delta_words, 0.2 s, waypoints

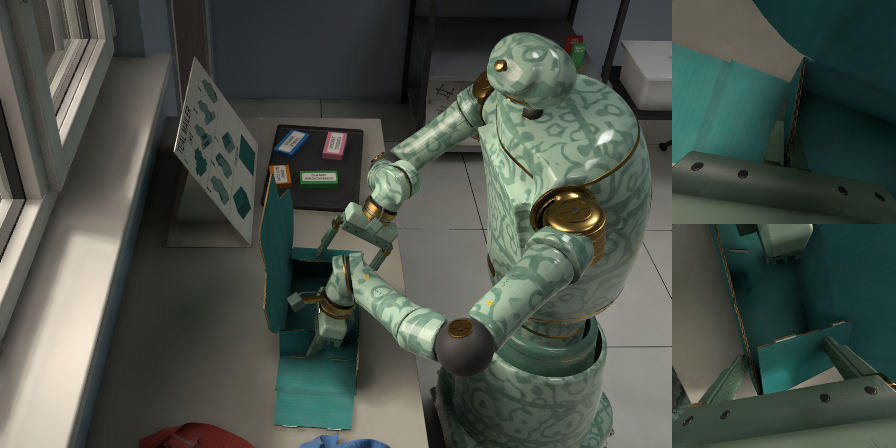R 59 1126 1257, -48 85 -22, -88 -48 5, 104. L -2 1204 1084, -31 95 -3, -7 0 100, 4. Base. Camera 1941, 2 63 78, 100 -4 0

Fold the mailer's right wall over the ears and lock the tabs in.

R down 10 near 5 tipaway 2 cw 1 tipright 5 close 9 L right 2 down 14 tipaway 1 cw 1 tipright 1 open 1 B500500501
